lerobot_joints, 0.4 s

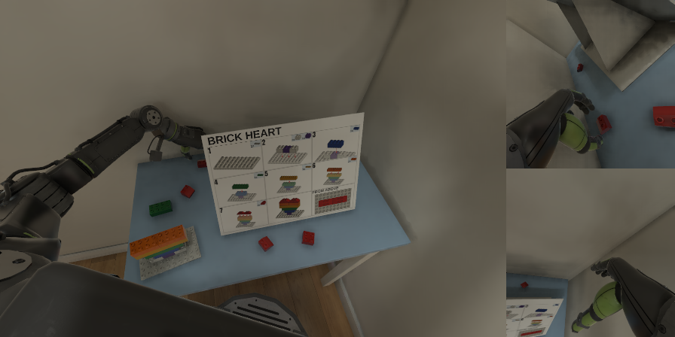R joints 109 17 -59 65 -117 104 -140, 585 -109 550, -1 0 -100, 100 0 -1, 96, tips 15 -12 123, 21 106 124, 4 106 125, -13 107 122, -28 104 102. L joints 37 49 -41 74 88 -58 -68, 531 322 50, 16 7 -98, -39 92 0, 50, tips 15 -14 125, 24 -79 125, 6 -79 126, -10 -40 66, -21 -39 59. Torso joints 471. Base. Camera 96 20 651, 58 15 -80, 25 -97 0
{"right_j1.pos": 108.7, "right_j2.pos": 16.7, "right_j3.pos": -59.1, "right_j4.pos": 64.6, "right_j5.pos": -117.4, "right_j6.pos": 104.2, "right_j7.pos": -140.5, "right_grip.pos": 100, "right_thumb_x.pos": 14.9, "right_thumb_y.pos": -12.0, "right_thumb_z.pos": 123.1, "right_index_x.pos": 21.1, "right_index_y.pos": 105.6, "right_index_z.pos": 124.2, "right_middle_x.pos": 3.9, "right_middle_y.pos": 106.2, "right_middle_z.pos": 125.3, "right_ring_x.pos": -12.5, "right_ring_y.pos": 106.7, "right_ring_z.pos": 121.6, "right_little_x.pos": -28.1, "right_little_y.pos": 104.4, "right_little_z.pos": 102.2, "left_j1.pos": 36.5, "left_j2.pos": 49.5, "left_j3.pos": -40.8, "left_j4.pos": 74.3, "left_j5.pos": 87.8, "left_j6.pos": -58.0, "left_j7.pos": -68.3, "left_grip.pos": 53, "left_thumb_x.pos": 14.6, "left_thumb_y.pos": -13.7, "left_thumb_z.pos": 124.6, "left_index_x.pos": 23.8, "left_index_y.pos": -79.3, "left_index_z.pos": 125.5, "left_middle_x.pos": 6.0, "left_middle_y.pos": -79.1, "left_middle_z.pos": 125.6, "left_ring_x.pos": -9.6, "left_ring_y.pos": -40.2, "left_ring_z.pos": 65.6, "left_little_x.pos": -20.9, "left_little_y.pos": -39.5, "left_little_z.pos": 59.2, "t1.pos": 471.1, "forward.pos": 0.0, "left.pos": 0.0, "turn_left.pos": 0.0}

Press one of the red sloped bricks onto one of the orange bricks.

{"right_j1.pos": 108.7, "right_j2.pos": 16.8, "right_j3.pos": -59.1, "right_j4.pos": 64.6, "right_j5.pos": -117.4, "right_j6.pos": 104.2, "right_j7.pos": -140.5, "right_grip.pos": 100, "right_thumb_x.pos": 14.9, "right_thumb_y.pos": -11.9, "right_thumb_z.pos": 123.1, "right_index_x.pos": 21.1, "right_index_y.pos": 105.6, "right_index_z.pos": 124.2, "right_middle_x.pos": 3.9, "right_middle_y.pos": 106.2, "right_middle_z.pos": 125.3, "right_ring_x.pos": -12.6, "right_ring_y.pos": 106.7, "right_ring_z.pos": 121.6, "right_little_x.pos": -28.1, "right_little_y.pos": 104.3, "right_little_z.pos": 102.2, "left_j1.pos": 35.1, "left_j2.pos": 46.5, "left_j3.pos": -40.8, "left_j4.pos": 69.1, "left_j5.pos": 88.0, "left_j6.pos": -55.9, "left_j7.pos": -73.0, "left_grip.pos": 21, "left_thumb_x.pos": 16.3, "left_thumb_y.pos": -40.7, "left_thumb_z.pos": 119.3, "left_index_x.pos": 22.6, "left_index_y.pos": -64.4, "left_index_z.pos": 123.3, "left_middle_x.pos": 6.0, "left_middle_y.pos": -64.6, "left_middle_z.pos": 122.2, "left_ring_x.pos": -9.6, "left_ring_y.pos": -40.2, "left_ring_z.pos": 63.3, "left_little_x.pos": -21.0, "left_little_y.pos": -39.5, "left_little_z.pos": 57.0, "t1.pos": 471.1, "forward.pos": 0.0, "left.pos": -0.1, "turn_left.pos": 0.0}
